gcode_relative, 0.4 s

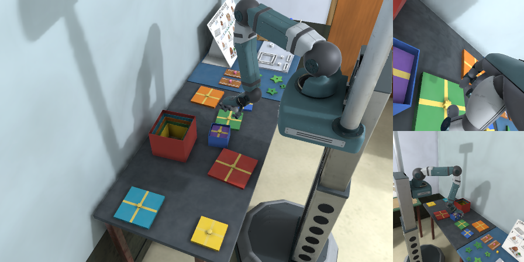R 418 -184 78, 3 -12 -99, 93 -37 8, 22, tips 16 21 107, 17 72 108, 6 44 74. Base. Camera 55 996 1213, 30 -64 -71, -92 -38 -4

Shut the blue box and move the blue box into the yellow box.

G91 G1 X-10.2 Y-86.1 Z-13.7 A-7.0 B3.2 C-1.2 S21.8
